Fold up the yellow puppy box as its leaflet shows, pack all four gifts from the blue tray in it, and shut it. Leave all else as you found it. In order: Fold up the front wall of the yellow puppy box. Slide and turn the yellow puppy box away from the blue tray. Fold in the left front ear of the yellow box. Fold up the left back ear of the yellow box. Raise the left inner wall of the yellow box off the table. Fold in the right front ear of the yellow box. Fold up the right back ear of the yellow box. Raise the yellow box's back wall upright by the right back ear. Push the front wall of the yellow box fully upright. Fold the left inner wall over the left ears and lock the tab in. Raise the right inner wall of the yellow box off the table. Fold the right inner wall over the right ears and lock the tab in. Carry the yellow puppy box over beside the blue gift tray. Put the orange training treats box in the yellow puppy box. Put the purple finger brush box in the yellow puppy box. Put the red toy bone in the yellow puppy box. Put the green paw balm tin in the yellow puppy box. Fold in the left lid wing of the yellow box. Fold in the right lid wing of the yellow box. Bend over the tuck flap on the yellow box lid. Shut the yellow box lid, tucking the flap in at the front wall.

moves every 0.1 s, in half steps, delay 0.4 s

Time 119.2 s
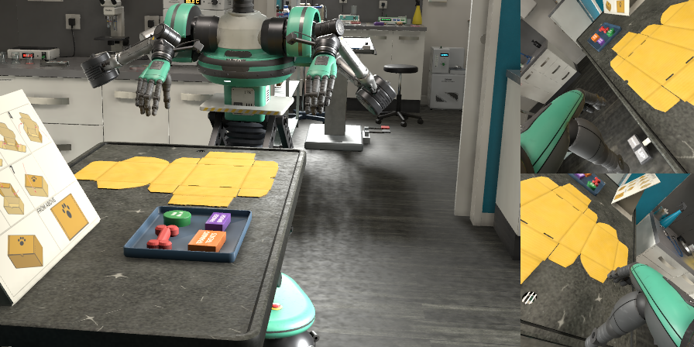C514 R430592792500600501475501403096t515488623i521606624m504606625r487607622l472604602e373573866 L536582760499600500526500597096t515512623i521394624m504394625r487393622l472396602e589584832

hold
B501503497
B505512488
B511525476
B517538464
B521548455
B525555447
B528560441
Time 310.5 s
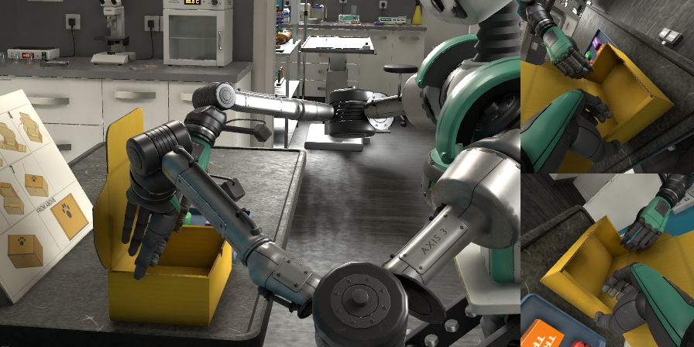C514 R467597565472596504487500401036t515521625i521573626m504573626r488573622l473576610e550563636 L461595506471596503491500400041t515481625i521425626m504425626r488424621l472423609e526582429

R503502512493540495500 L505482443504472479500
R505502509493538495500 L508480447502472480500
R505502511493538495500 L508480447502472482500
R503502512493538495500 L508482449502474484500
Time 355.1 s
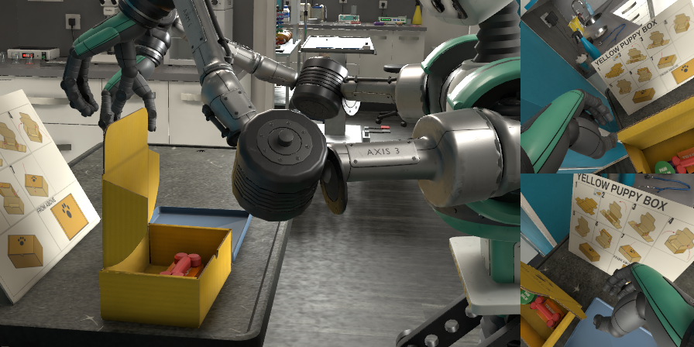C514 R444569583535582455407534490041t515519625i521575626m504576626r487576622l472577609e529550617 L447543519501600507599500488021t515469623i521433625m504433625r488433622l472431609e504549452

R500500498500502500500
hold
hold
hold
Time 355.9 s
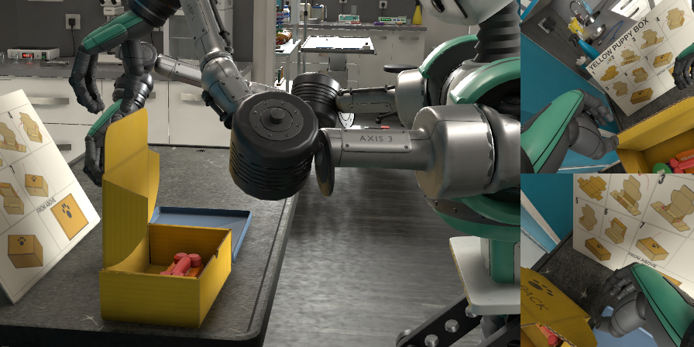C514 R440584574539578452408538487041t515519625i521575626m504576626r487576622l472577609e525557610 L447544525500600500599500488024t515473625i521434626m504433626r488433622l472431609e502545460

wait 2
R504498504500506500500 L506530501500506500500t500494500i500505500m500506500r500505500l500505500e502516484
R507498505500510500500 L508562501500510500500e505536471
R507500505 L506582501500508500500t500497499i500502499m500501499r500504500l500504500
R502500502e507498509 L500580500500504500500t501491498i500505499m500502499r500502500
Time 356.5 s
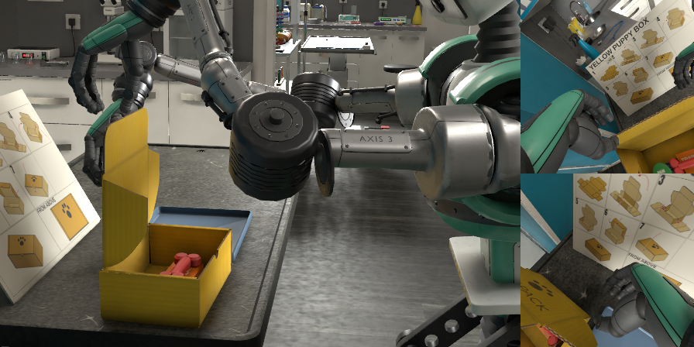C514 R439584574539578452408538487041t515519625i521575626m504576626r487576622l472577609e525557609 L447544525500600500599500488024t515473625i521434626m504433626r488433622l472431609e502545460

L496580500t500499500i500501500m500501500
R504498502500502502500 L494578501t500501501
R534496500497504506500 L496568500
R564494496494508515500 L498550500
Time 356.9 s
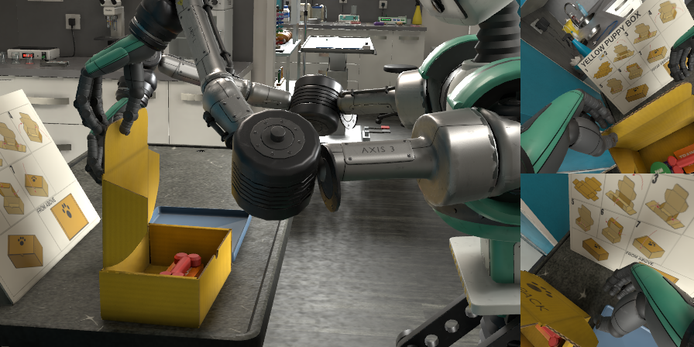C514 R440584574537578450408538491041t515519625i521575626m504576626r487576622l472577609e526558612 L448556526499600500599501483015t515467624i521438625m504437625r488438622l472436609e504553455

R575492489491512523500 L502526502t500501500
R566492480487514530500
R551494468487514530500 L502508500
R537496455487514528500t501496500
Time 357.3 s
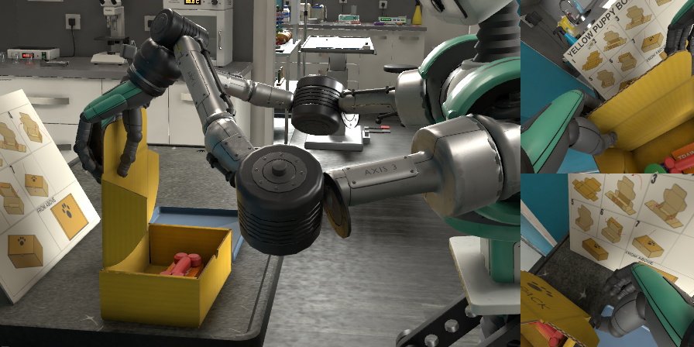C514 R444584574533579448407535493041t515519625i521575626m504576626r487576622l472577609e533562620 L446570525500600500599500483013t515467625i521439625m504439625r488439622l472436609e505560452

R522496445487514524500t502494501
R507496441486514522500 Lt500499499
R487496445488514518500
R474498453491514511500t504497500e486510484 Lt500498499
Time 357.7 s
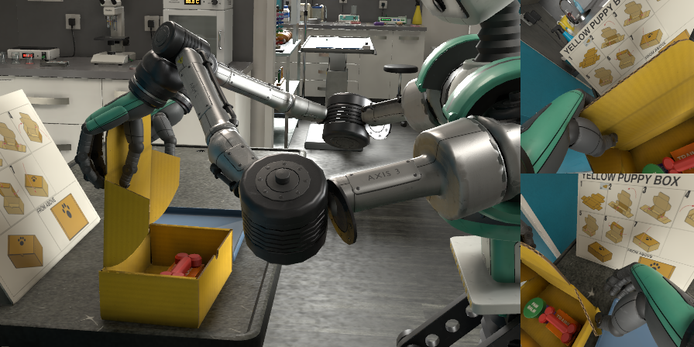C514 R455582569512579440401515500038t513522624i521575626m504576626r487576622l472577609e548570632 L447572526499600500599501483014t515468625i521439625m504439625r488439622l472436609e506561452

R462498466497514506500
R457498477500514502500t505499500
R456498487500510500500t505501500 Lt500499500
R461498495 Lt500500501
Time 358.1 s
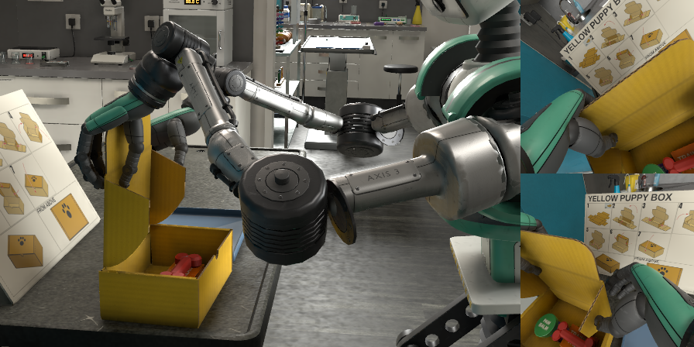C514 R455581559495575434400501509043t513517625i521575626m504576626r487576622l472577609e549574631 L447572525499600500599501483014t515468624i521439625m504439625r488439622l472436609e506561452

R474498501t503504500
R488500501t503505500
Rt503506500
Rt502507500
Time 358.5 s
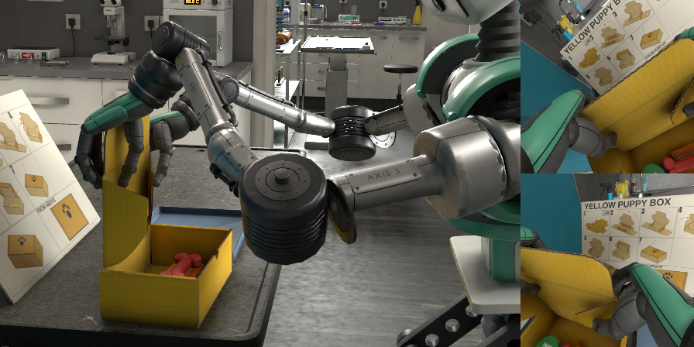C514 R448581555489574434401500516046t515514625i521575626m504576626r487576622l472577609e545574627 L447572525499600500599501483012t515467624i521439625m504439625r488439622l472436609e506561452

Rt502508499
Rt502508499
hold
Rt502506500
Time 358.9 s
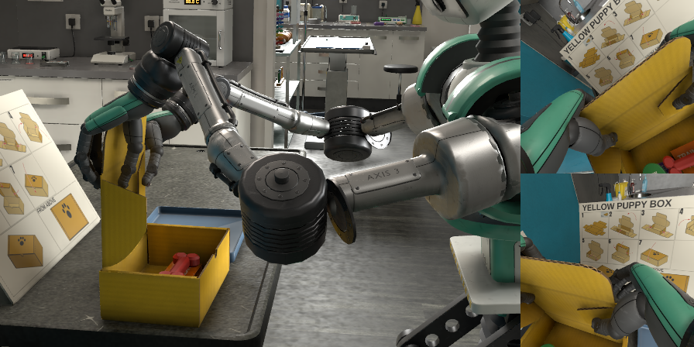C514 R445581555489574434401500517046t516514625i521575626m504576626r487576622l472577609e543574626 L447572525499600500599501483013t515467625i521439625m504439625r488439622l472436609e506561452

Rt501506500
hold
Rt501505499
hold
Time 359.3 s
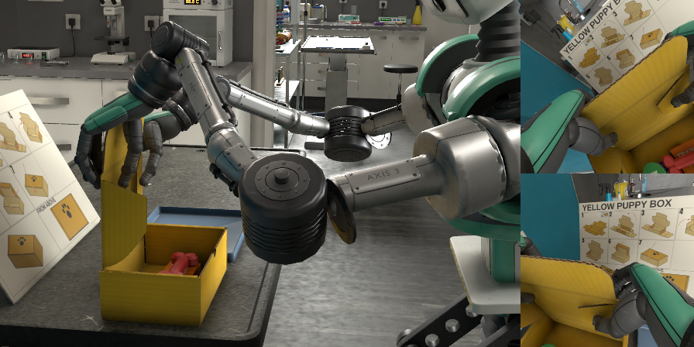C514 R445581555489574434401500517042t516518624i521575626m504576626r487576622l472577609e543574626 L447572525500600500599500483013t515467625i521439625m504439625r488439622l472436609e506561452

hold
hold
hold
hold
Rt501504500
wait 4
Rt501503500
Rt501503500
Rt501503499
R502500500
R527502505500496500500
R554502514500490500500
R558504531503484494500
R544502545505482489500t500501500 L502502502
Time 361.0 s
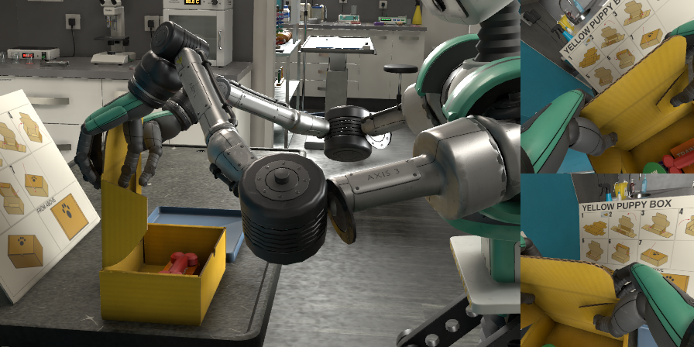C514 R445581555489574434401500517042t515518625i521575626m504576626r487576622l472577609e543574626 L447572525500600500599500483013t515467625i521439625m504439625r488439622l472436609e506561452

R519502558508482483500t500498501 L504480504500500502500
R508508564510484483500t499497501 L507454507500500504500
R529524557509492487500i500499499 L511432509501500506500
R560542543505502493500 L513432509
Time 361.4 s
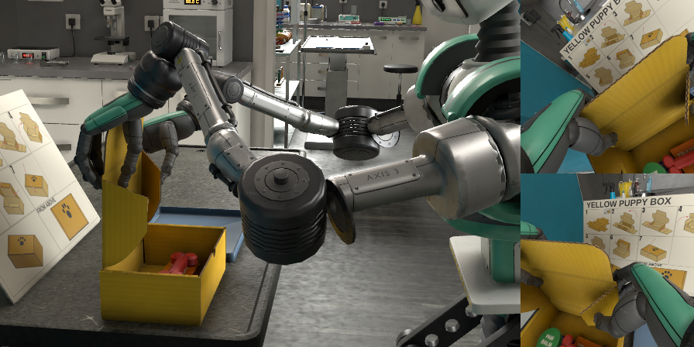C514 R455582559495575434400502510039t516521624i521575626m504576626r487576622l472577609e550573632 L447572525499600500599501483013t515467625i521439625m504439625r488439622l472436609e506561452

R560540517507516493500 L513454505
R538528494509528491500
R518520478513536488500 L500498500
R513522476513538488500
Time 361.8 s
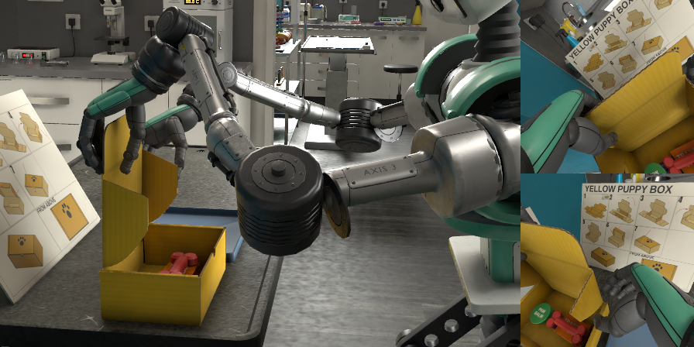C514 R459585570508578438401511502041t515519625i521575625m504576626r487576622l472577609e556571637 L448563527497600500599503483013t515467625i521439625m504439625r488439622l472436609e504556454

R514518478513538488500
R518520480513538488500 L502500500500502502500
R518518478513538488500
R516518480513536488500e465504478
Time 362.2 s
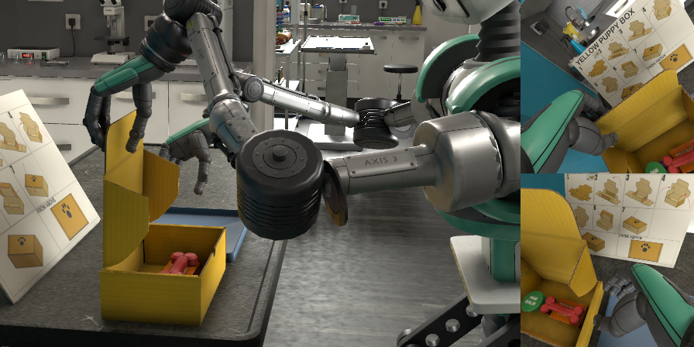C514 R467591570502581442403516519042t515518625i521575625m504576626r487576622l472577609e559571638 L450559527497600500599503483013t515467625i521439625m504439625r488439622l472436609e504555455

R508510485509522493500
R503506494
hold
R502500502500500498500
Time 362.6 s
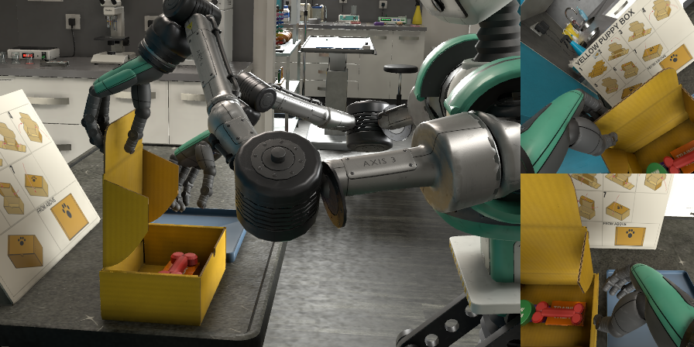C514 R470595566493587451415520548042t515518625i521575625m504576626r487576622l472577609e553573634 L449559527496600500598504482013t515467625i521439625m504439625r488439622l472436609e504555455

hold
hold
hold
hold
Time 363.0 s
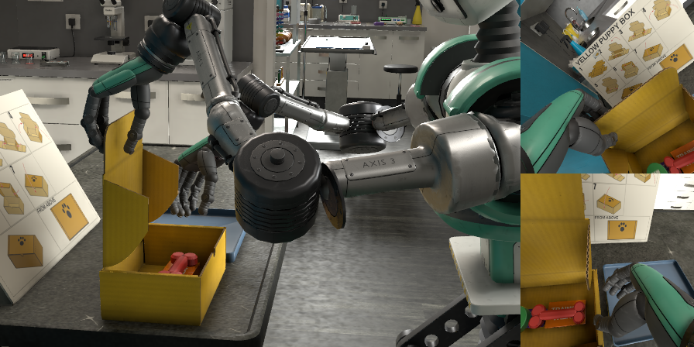C514 R470596565492589454419520554042t515518625i521575625m504576626r487576622l472577609e552573633 L449559527496600500598504482013t515467625i521439625m504439625r488439622l472436609e504555455

hold
R502500500
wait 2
R500500500
hold
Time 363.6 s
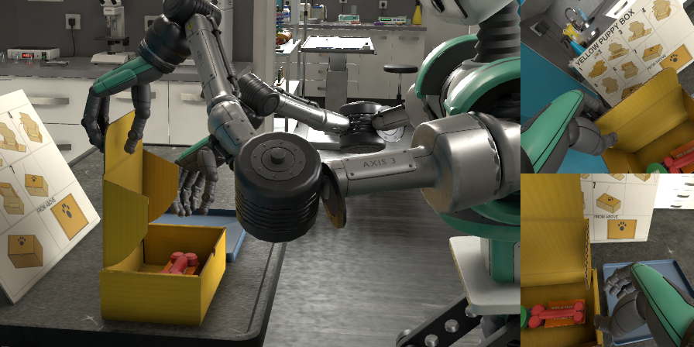C514 R471596565492589454419521555042t515518625i521575625m504576626r487576622l472577609e551573633 L449559527496600500598504482013t515467625i521439625m504439625r488439622l472436609e504555455

hold
R492520503500494500500 L496498498500492500500t500494500i500505500m500505500r500505500l500506500
R485536508500488500500 L492498497500488500500
R485540508500490500500 L494500499500490500500t500494500i500505500m500505500r500505500l501506500
R493526505 Lt500494500i500506500m500506500r500505500l501506500
Li500505500m500505500r500505500
R502514498 L498500498500500502500t501495498i500502499m500501499r500506500l500505500
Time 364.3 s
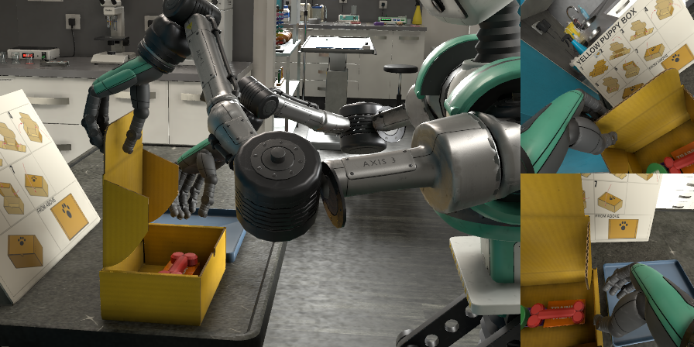C514 R469600565494589454417521551042t515518625i521575625m504576626r487576622l472577609e552574633 L448559527496600500599504487006t515463625i521442626m504442626r488442622l472441609e504555455

Rt498503500 L480506500502500514500t502486495i499504498m500502498r500502499
Rt497503500 L464512502504500530500t502478491i499507496m500503497r500504498l500502499e505512477
L456516503504500538500t502476490i499508496m500504498l501502499
Rt496504500 L454522503505498540500t503477490i500507497
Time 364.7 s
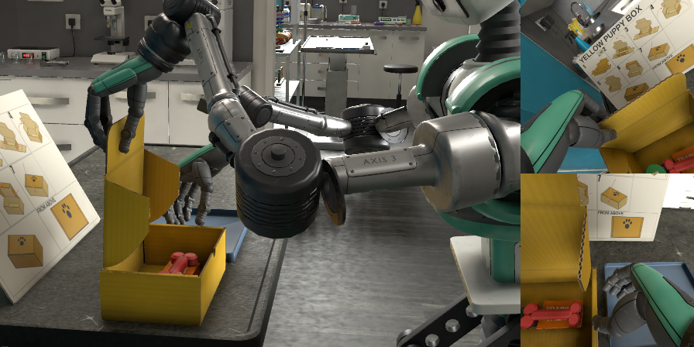C514 R468602566495588453416521550044t517516625i521575625m504576626r487576622l472577609e553574634 L448559527495600500599505488000t515461626i521446626m504446626r487447623l472447610e504555456

Rt496504499 L452532504505498540500t503478491m501503499r501504498
L450542502505498542500l502506498
Rt496504499 L454554501505498540500
Rt495504500 L458562501507496539500i499509496m500505497l501506498
